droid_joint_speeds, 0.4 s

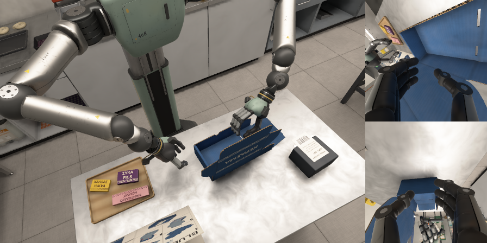R joints 89 53 -109 107 -46 8 -30, 513 -152 119, 6 48 -88, -99 11 -1, 42, tips 0 -34 145, 23 25 147, 0 25 146, -23 26 147. L joints 86 51 -113 97 -20 21 25, 571 98 140, 14 -76 -63, 51 60 -61, 32, tips 0 25 145, 23 -24 147, 0 -24 147, -23 -24 147. Torso joints 835. Base. Camera 896 -281 867, -56 24 -80, 52 85 -11

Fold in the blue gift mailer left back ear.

[0.30, -0.36, -0.09, 0.01, -0.32, -0.07, 0.39, 0.73, 0.000, 0.002, 0.000, 0.000, -0.001, 0.000, 0.000, -0.001, 0.000, 0.000, -0.001, 0.000, 0.03, 0.23, -0.04, 0.01, 0.04, -0.02, -0.31, 0.71, 0.000, 0.007, 0.000, 0.000, -0.006, 0.000, 0.000, -0.005, -0.002, 0.000, -0.005, -0.002, -0.035, 0.000, 0.000, 0.000]
